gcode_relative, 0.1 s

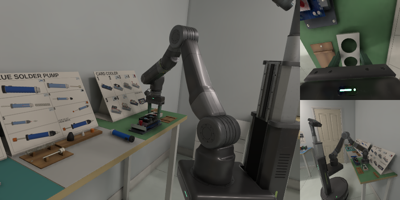R 252 -520 20, 0 0 -100, 80 -60 0, 57. Base. Camera 382 706 360, -8 -98 -20, -100 6 8

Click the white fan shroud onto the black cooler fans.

G91 G1 X-0.1 Y0.9 Z16.4 A0.0 B0.0 C0.5 S47.4
